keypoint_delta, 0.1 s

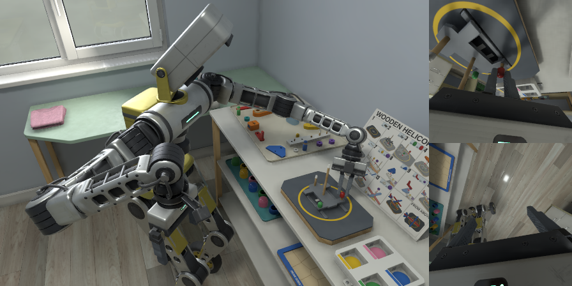R -103 577 476, 0 100 0, -49 0 -87, 110. L 427 830 870, -22 87 -45, 90 0 -43, 15. Base. Camera 917, -2 57 82, 100 4 0

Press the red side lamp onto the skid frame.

L501501500487500508515500494 B500500500
